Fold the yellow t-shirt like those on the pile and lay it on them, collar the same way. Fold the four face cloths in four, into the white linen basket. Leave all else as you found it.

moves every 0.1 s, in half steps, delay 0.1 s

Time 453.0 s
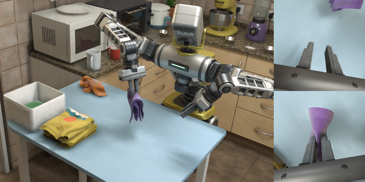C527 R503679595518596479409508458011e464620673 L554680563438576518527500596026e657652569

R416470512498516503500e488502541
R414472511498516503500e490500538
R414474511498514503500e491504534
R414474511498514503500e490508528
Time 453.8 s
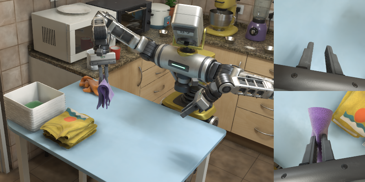C527 R468667600512596473403506478011e459623687 L554680563438576518527500596026e657652569

R425476507498530506500
R427478505498530506500
R425480507498530506500
R424480506498530506500
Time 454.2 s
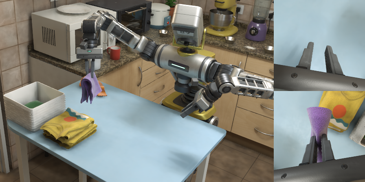C527 R452662602503595470400502497011e459623689 L554680563438576518527500596026e657652569

R422480504498530506500
R424482506498530506500
R424486506498530506500
R424490506496530505500e504496485
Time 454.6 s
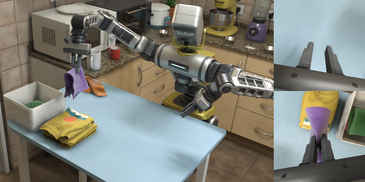C527 R436658603493595469402499519010e459623688 L554680563438576518527500596026e657652569

R421494506496528505500e504498483
R423496507496526502500
R423500507496520499500
R423504507493518497500
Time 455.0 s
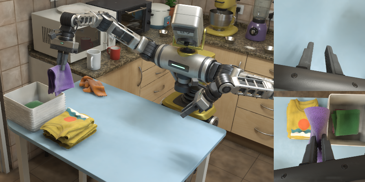C527 R420656605485594469407498538010e460623684 L554680563438576517527500596026e657652569

R423508507493516497500
R427510508494516495500
R441508507494512495500
R458506505495508496500
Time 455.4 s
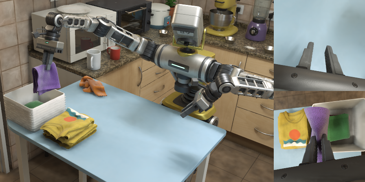C527 R403658606485593467412503548010e459628676 L554680563438576517527500596026e657652569

R478502502497506500500
hold
hold
hold
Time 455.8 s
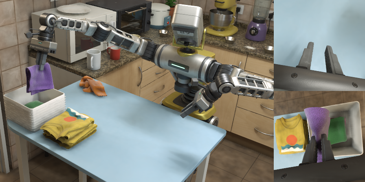C527 R398659607484592465414504551010e459631670 L554680563438576518527500596026e657652569

hold
hold
hold
hold
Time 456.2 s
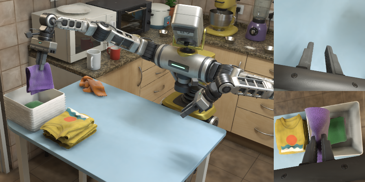C527 R398659607484592465414504551010e459631671 L554680563438576518527500596026e657652569

hold
hold
hold
hold
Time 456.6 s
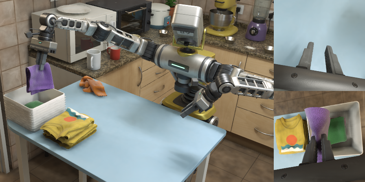C527 R398659607484592465414504551010e459631671 L554680563438576518527500596026e657652569

hold
hold
hold
hold
